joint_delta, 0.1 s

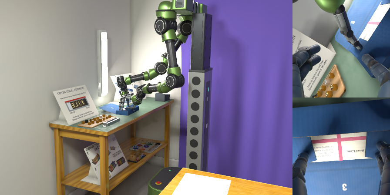R joints -30 26 52 -35 -97 -61, 536 -30 44, 0 0 -100, -5 100 0, 126, tips 0 -75 146, 12 74 147, -12 74 147. L joints -23 -21 100 12 -42 25, 479 74 101, 94 -12 -33, -35 -42 -84, 80, tips 0 50 145, 12 -48 147, -12 -48 147. Torso joints 718. Base. Camera -692 2249 618, 40 -90 -19, -91 -41 1

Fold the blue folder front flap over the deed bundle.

R500501493499503501500t500502501i500499501m500498501 L519500456599590513501t500500501i500500500m500500500 B500500500
